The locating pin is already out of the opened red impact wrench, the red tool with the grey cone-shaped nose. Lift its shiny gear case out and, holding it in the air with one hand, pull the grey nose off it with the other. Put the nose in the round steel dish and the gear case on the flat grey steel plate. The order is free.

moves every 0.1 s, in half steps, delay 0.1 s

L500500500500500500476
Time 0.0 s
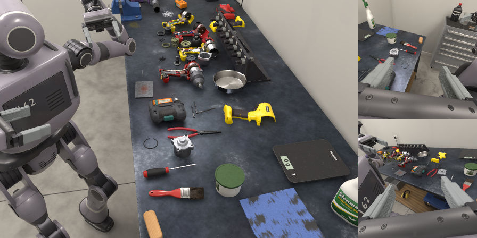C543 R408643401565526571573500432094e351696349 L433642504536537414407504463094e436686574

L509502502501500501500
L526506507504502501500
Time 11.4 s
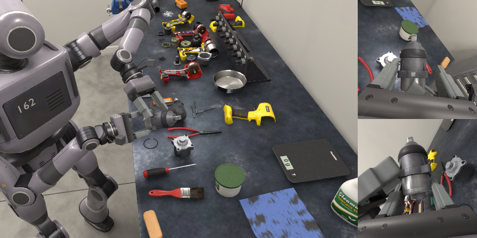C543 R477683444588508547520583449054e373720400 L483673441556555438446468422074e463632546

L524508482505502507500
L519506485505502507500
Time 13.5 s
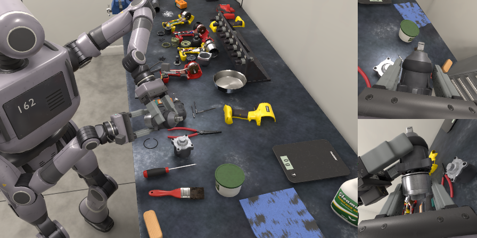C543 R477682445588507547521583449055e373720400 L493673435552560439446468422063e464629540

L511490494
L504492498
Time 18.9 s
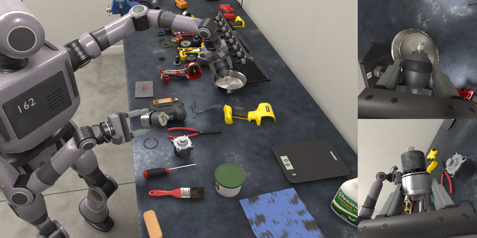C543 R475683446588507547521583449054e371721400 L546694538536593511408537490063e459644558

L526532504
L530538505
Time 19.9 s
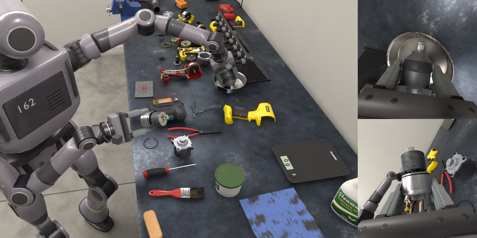C543 R475683446588507547521583449054e371721400 L555708540536592511408538490063e465645549

hold
L500498500
hold
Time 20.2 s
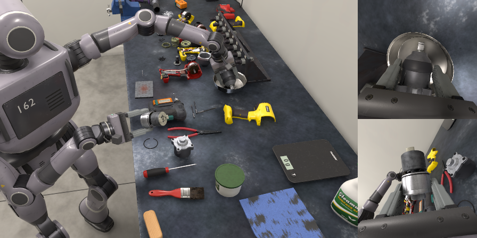C543 R475683446588507547521583449054e371721400 L555708540536592512408537490063e466645548

hold
hold
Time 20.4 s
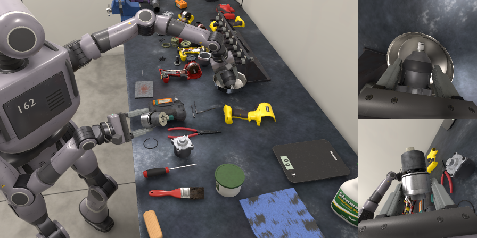C543 R475683446588507547521583449054e371721400 L555708540536593511408537490063e466645548

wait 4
L500498500500500500512
hold
hold
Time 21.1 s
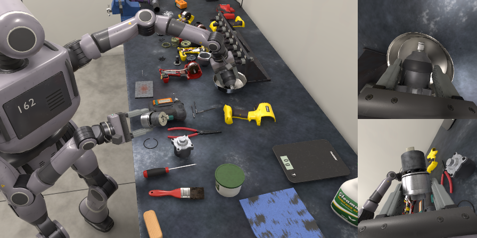C543 R475683446588507547521583449054e371721400 L555708540536593511408537490064e466645548

hold
L497498500
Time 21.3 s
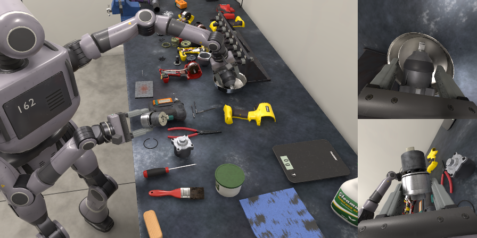C543 R475683446588507547521583449054e371721400 L555708540536593511408537490075e466645548

L496492499
L493480499
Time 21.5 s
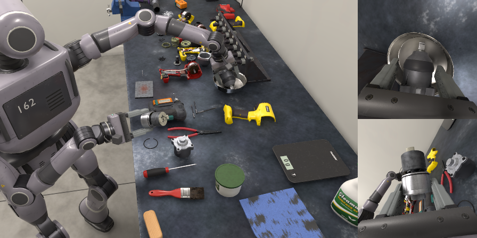C543 R475683446588507547521583449054e371721400 L555708540536593511408537490075e466645548

L489456498
L483436492
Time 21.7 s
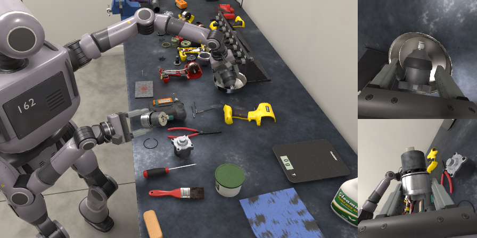C543 R475683446588507547521583449054e371721400 L554705540536593511408537490075e465644549

L472424480496496502500
L458428465490490505500
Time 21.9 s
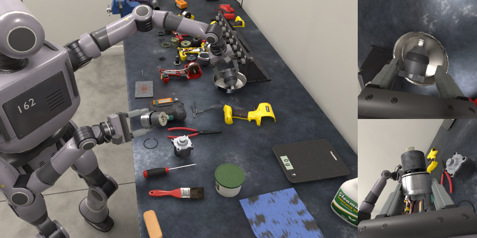C543 R475683446588507547521583449054e371721400 L552698538536593511408537490075e463641551

L442442445483484507500
L428460428479480508500e477492528
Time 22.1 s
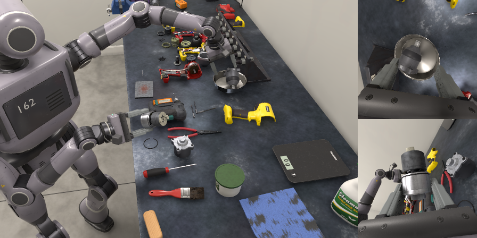C543 R475683446588507547521583449054e371721400 L547690534534594508408535484075e461638553

L422472419475478510500
L420476415475478510500
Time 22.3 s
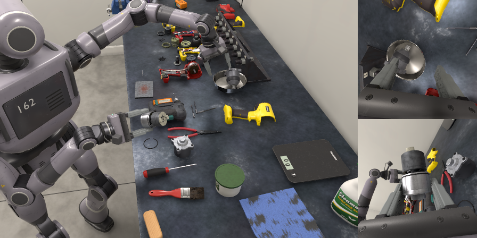C543 R475683446588507547521583449054e371721400 L539687526531595503408531475075e458637556

L419476414475478510500
L419478414474476511500
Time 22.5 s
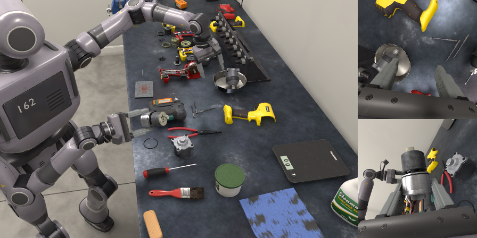C543 R475683446588507547521583449054e371721400 L531684517528596497410525465075e457637558

L419478414474476511500
L420476412474478511500e495500506
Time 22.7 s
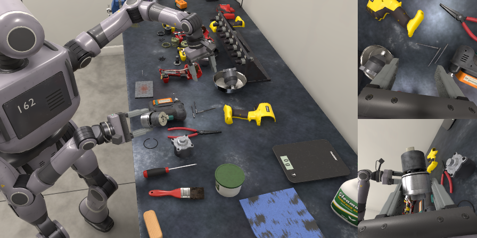C543 R475683446588507547521583449054e371721400 L523682508525596490413518455075e455637560

L420476412474478511500
L422478414474478511500
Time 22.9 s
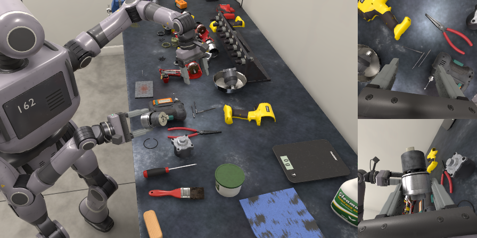C543 R475683446588507547521583449054e371721400 L514679498523596483416511447075e454636560

L422476414472478510500
L420474412472476510500
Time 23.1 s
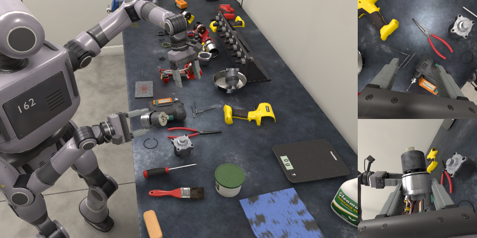C543 R475683446588507547521583449054e371721400 L506677489521595476420502439075e454636561

L420474412474476511500
L423474412474478511500e501478484
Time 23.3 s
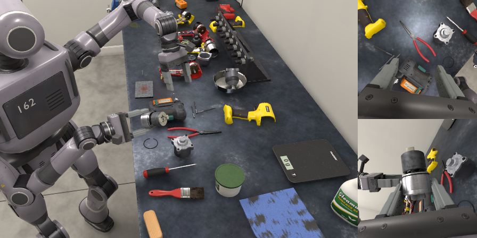C543 R475683446588507547521583449054e371721400 L498674480521593469426494433075e453634560

L422474414475478510500e503478481
L423476415475478510500e502470477
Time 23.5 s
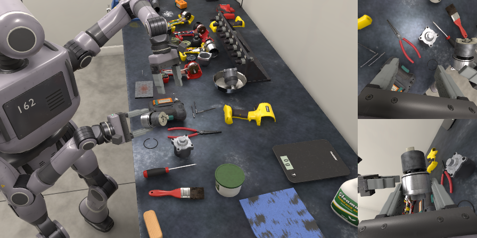C543 R475683446588507547521583449054e371721400 L490671471520590462432485428075e453631559

L427480413475478510500
L436488419476480508500
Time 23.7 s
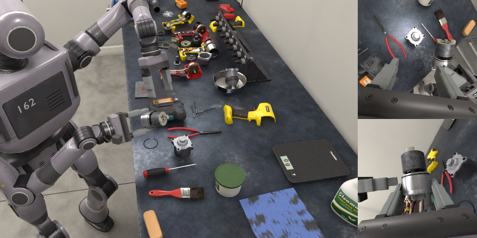C543 R475683446588507547521583449054e371721400 L482669462521587456439476424075e453628556

L455498436482486508500
L474504458488492505500
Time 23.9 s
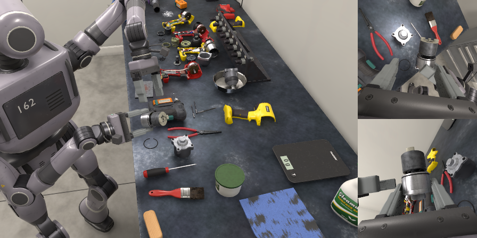C543 R475683446588507547521583449054e371721401 L476668453522584451445469422075e453623552

L489504479
hold
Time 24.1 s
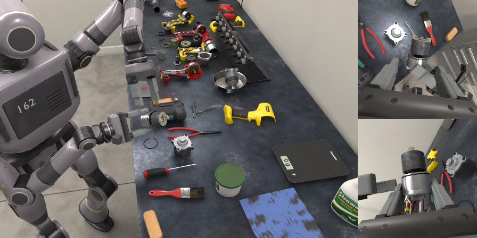C543 R475683446588507547521583449054e371721400 L474668449522583448448465422075e453620550

hold
hold
